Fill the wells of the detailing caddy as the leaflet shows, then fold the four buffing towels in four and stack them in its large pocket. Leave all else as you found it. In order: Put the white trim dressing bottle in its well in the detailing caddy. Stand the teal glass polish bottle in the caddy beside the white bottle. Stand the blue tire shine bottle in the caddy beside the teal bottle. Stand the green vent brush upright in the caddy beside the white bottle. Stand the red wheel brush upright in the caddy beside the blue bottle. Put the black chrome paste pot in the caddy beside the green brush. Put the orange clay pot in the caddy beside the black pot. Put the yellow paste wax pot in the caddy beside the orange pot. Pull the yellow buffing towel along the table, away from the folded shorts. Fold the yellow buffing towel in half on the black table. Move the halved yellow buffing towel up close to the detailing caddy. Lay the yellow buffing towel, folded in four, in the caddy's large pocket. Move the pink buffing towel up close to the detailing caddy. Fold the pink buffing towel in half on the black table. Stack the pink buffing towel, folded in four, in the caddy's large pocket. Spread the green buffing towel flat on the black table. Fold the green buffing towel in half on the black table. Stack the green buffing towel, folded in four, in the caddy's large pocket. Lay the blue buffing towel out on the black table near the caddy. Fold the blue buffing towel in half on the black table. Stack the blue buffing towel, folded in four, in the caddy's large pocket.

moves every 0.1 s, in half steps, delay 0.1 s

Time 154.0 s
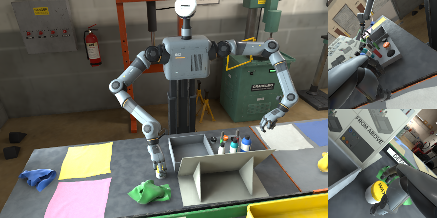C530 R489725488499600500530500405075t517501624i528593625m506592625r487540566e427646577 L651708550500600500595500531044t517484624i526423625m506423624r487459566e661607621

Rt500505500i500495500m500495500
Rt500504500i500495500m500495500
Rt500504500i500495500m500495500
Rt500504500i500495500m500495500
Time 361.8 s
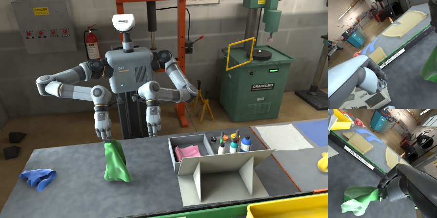C530 R429670481500600500514500401000t517545621i524556625m506552623r486542557e341623542 L481670488500600500486500599000t517459622i524448625m506451624r487458561e533658576

hold
hold
hold
hold
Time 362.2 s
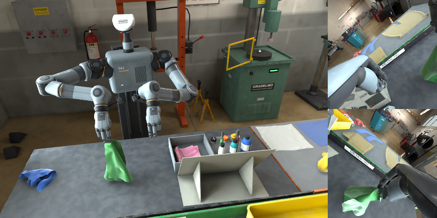C530 R429670481500600500514500401000t517545621i524556625m506552623r486542557e341623542 L481670488500600500486500599000t517459622i524448625m506451624r487458561e533658576

hold
hold
R502496501 L503502502500504500500
R503490500 L505504507497510500500t500501500i500498500m500497500r500501501
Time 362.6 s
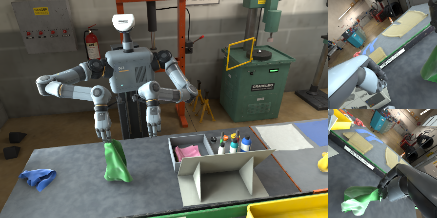C530 R429670481500600500514500401000t517545621i524556625m506552623r486542557e341623542 L481670489500600500487500599000t517459622i524448625m506451624r487458561e533658576

R506482502 L511508512495518503500t499512501i501486501m500486501r500501503
R509478502 L513512516493524505500t499522501i502482501m500477501r500501505
R510474503 L516514518491528505500t500522501i502481500m500479500
R510472503 L516516518491528505500i501487499m500486500r500500503
